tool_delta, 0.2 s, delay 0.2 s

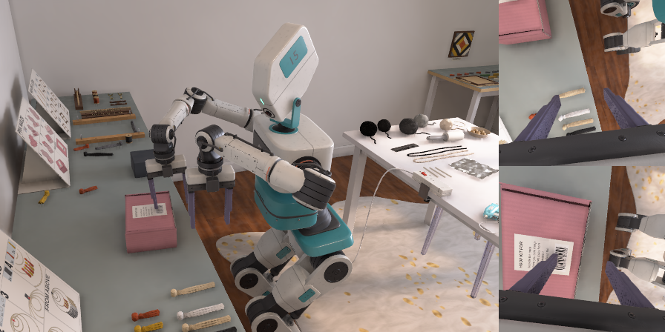R -237 802 1265, 8 100 2, 96 -9 27, 98. L -83 705 1016, 0 100 0, 96 0 27, 88. Base. Camera 907, 2 46 89, 100 -4 0

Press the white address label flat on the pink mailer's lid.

R500514516500500500500 L500500500
